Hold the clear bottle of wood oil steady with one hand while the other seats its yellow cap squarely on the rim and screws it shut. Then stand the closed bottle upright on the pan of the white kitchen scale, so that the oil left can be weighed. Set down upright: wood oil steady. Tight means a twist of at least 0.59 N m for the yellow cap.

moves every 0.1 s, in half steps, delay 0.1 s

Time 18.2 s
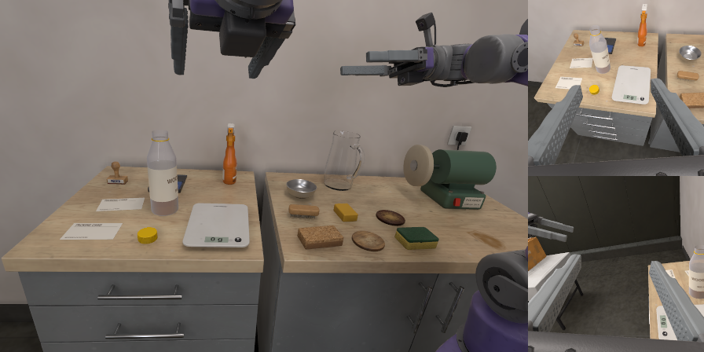C523 R544502401404507473476532592080e623506317 L487506348473550583595500530080e600505288

hold
R492502512 L493504504496506504500
R481506533504502502500 L480512510487516512500
R466512555507502502500 L465524518476528518500
R453518571507502502500 L455534524470538524500
R446524578508502503500 L449542530470544527500
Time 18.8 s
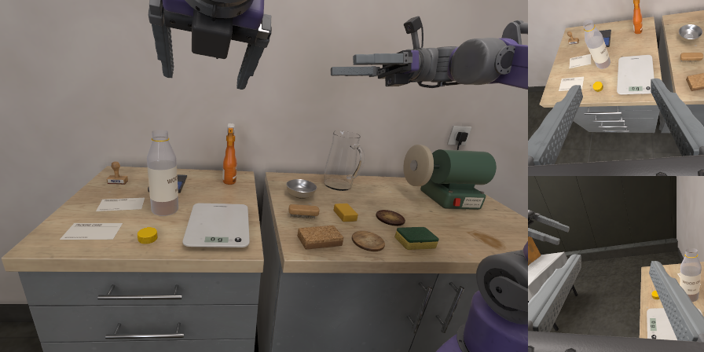C523 R539504410404507474477529593080e623503323 L482510351480558579598513515080e592503287

R442528576508504503500 L446546532469546528500
R439532573508504503500 L446550532469546528500
R436536570508504501500 L445554535471548528500
R432540565508504501500 L445558538473550527500
R431544561508504503500 L445562541474550525500
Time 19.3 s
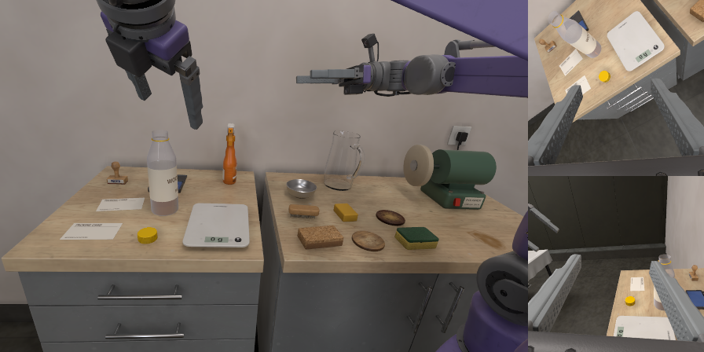C523 R522512430403506476478521595080e620499345 L467523360496575566587536465080e567499289

R429548555508502503500 L445566543474550525500
R428548551507502502500 L448568546474550525488
R428550545507504502500 L449572551476552524500
R427554541507504502500 L450576552479552524500
R426556537507504502500 L454580554479552524500
